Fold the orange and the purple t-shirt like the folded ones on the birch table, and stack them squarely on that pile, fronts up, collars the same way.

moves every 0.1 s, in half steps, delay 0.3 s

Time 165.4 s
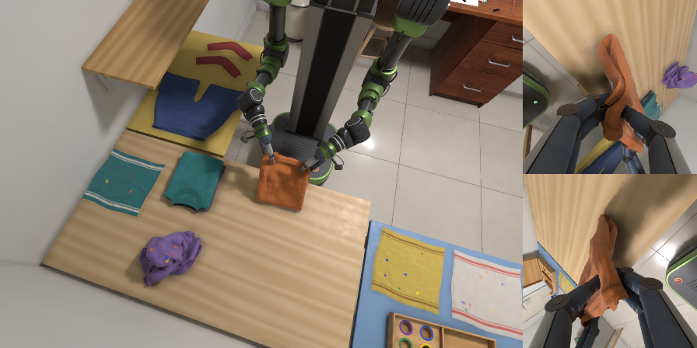C566 R511730375530581450475557578002t500485646i512505647m488504647e516714498 L545731365447581476435443449001t500514645i512496647m488497646e623715463

R491418506508498498500t500521490i500484492 L493418506502508502500
R490416509508498498500 L490418509502508502500
R486418509508498498500t500522490 L486420509502506502500
R484426510508498498500m500483491 L484424510503506503500
R480434511508498498500t500522489i500483491 L482434512503508503500
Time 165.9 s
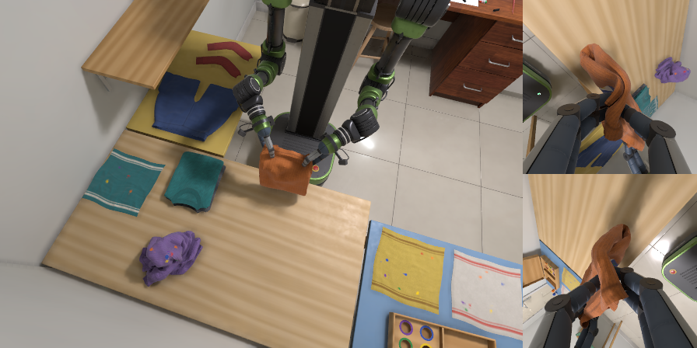C566 R510714374532584455475553581002t500485646i512505647m488504647e513716487 L544714364446582481434445449001t500514645i512496647m488497646e619716455

R480448513508498498500t500523489 L480448513503508503500
R479462515508498498500i500482491m500482491 L481462515503508503500
R479476517508498498500 L479474517501508504500
R478484519506498499500t500524488m500482490 L480482521499508504500
R477486524504498499500m500481490 L477486526497510505500
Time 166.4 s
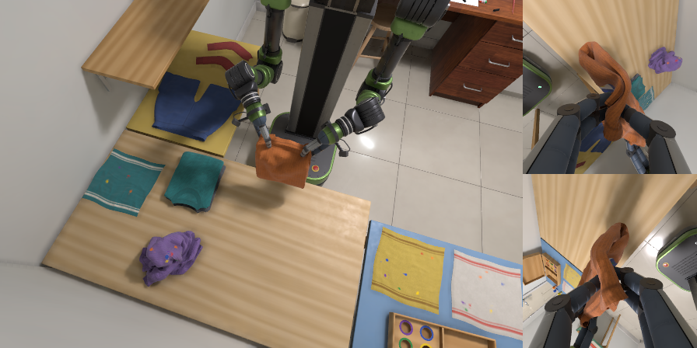C566 R506700376534586461475548584002t500485646i512505647m488504647e508715476 L540701366444581486432445451000t500514645i512496647m488497646e615716446

R476488528504498499500t500525488i500481490 L478490530497510505500
R475490532504498499500 L477490536499510504500
R475492536506496499500 L476492540499508504500
R474492539 L475492545499508504500
R473492543506498499500 L474494547499508504500
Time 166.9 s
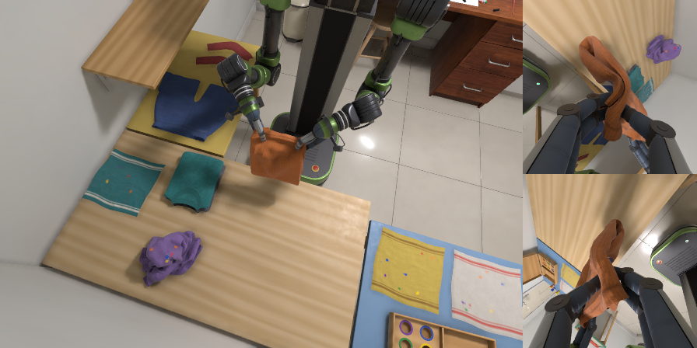C566 R501697381535587465474545585002t500486646i512505647m488504647e506715472 L535697371440580489431442456000t500514645i512496647m488497646e613715444

R473492545506498499500 L474492549499508506500
R472494547 L475494553499508506500
R472496547504498499500 L475494553499508504500
R472496547504498499500 L474494555499508504500
R474496549504498499500 L476496555499508504500
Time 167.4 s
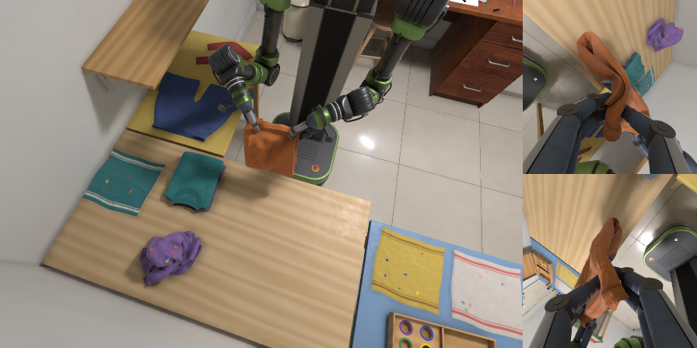C566 R495695389537587469473542586002t500486646i512505647m488504647e504715472 L529696380437577492431440461000t500514645i512496647m488497646e615716448

R474496547504498501500 L476496555499506504500
R474496547504498501500 L477496552499506504500
R473496545504498499500 L477496550499506504500
R475498545504498499500 L478498548499506504500
R477498542504498499500 L478498546498506502500
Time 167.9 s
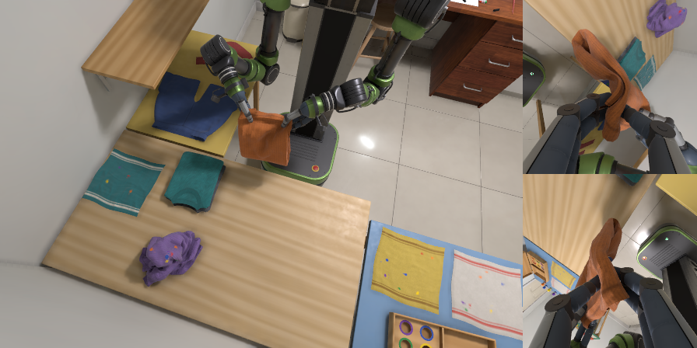C566 R489695399538588471472541587002t500486646i512505647m488504647e504715474 L523695392435576495430437465000t500514645i512496647m488497646e618716452

R478498540 L480498546498506502500
R481498535502498500500 L483498541
R487500525 L490500529
hold
L501498506500502502500
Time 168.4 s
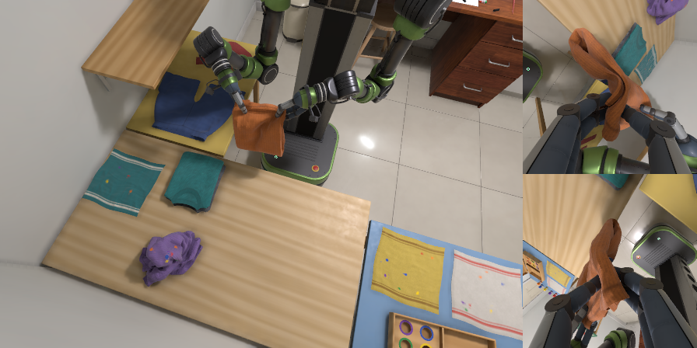C566 R484695408539588474471539588002t500486646i512505647m488504647e503715475 L518695401433574497430436468000t500514645i512496647m488497646e621716454

hold
L502498500
hold
hold
hold
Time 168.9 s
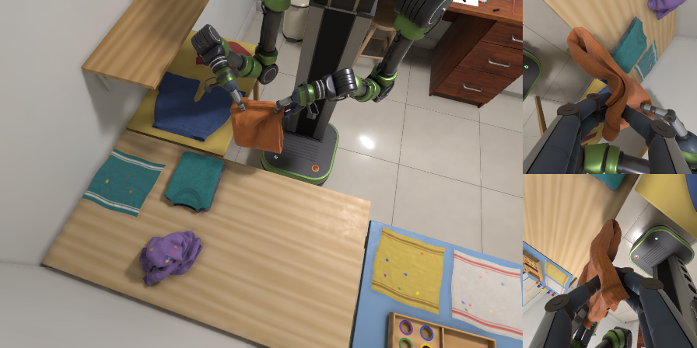C566 R482695410539588474471538588002t500486646i512505647m488504647e502715476 L517695404432574498430435469000t500514645i512496647m488497646e622715455

hold
R502498502 L503498503
hold
hold
R503498503
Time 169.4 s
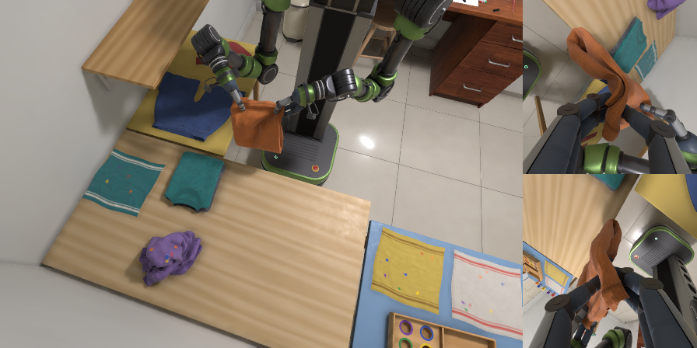C566 R482695410539588474471538588002t500486646i512505647m488504647e502715476 L517695404432574498430435469000t500514645i512496647m488497646e622715454

hold
hold
R502498502
hold
hold
hold
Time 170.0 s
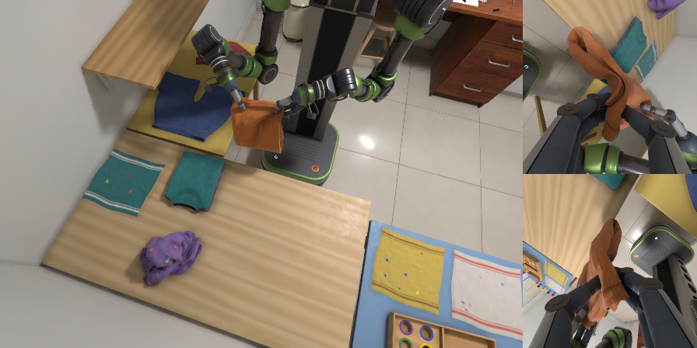C566 R483695411539588474471538588002t500486646i512505647m488504647e502715476 L517695404432574498430435469000t500514645i512496647m488497646e622715455

B501499500
B507493498
B517482495
B528471492
B534465490
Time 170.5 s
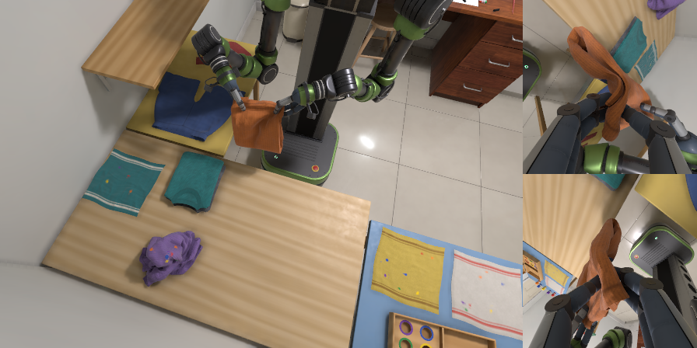C566 R482695410539588474471538588002t500486646i512505647m488504647e502715476 L517695404432574498431435469000t500514645i512496647m488497646e622715455

B534466490
B527473492
B515485495
hold
B499500500
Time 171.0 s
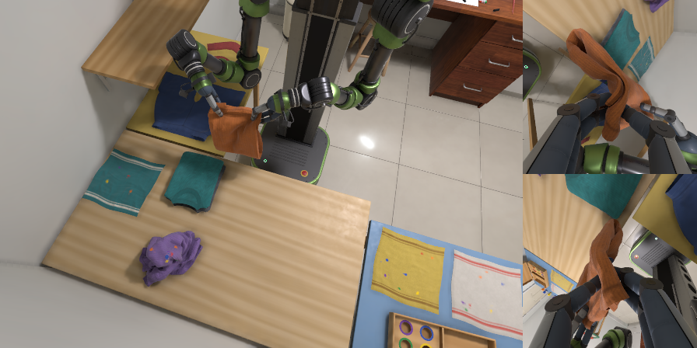C566 R460695403539588473474538589002t500486646i512505647m488504647e485715469 L494695395433574500429436471000t500514645i512496647m488497646e604715444

hold
B501498500
B503497499
B505495499
B505495499
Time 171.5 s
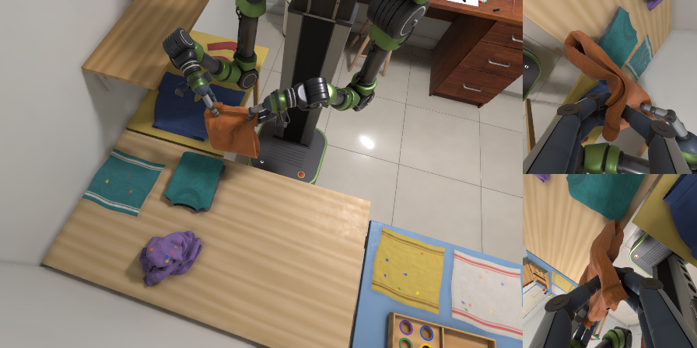C566 R459694403538589473474538588002t500486646i512505647m488504647e480715468 L494694396432573500430435472000t500514645i512496647m488497646e599715442

B505495498
B505495498
B506495498
B506494499
B506493498
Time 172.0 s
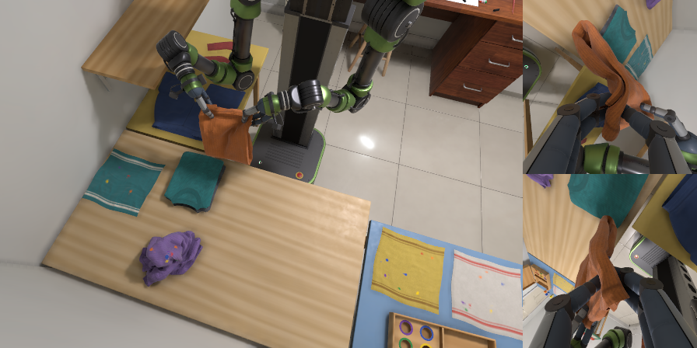C566 R454695402538588473474538589002t500486646i512505647m488504647e477715466 L489695394432574500429435472000t500514645i512496647m488497646e596715440

B507493498
B508493498
B508493498
B507492498
B507492497
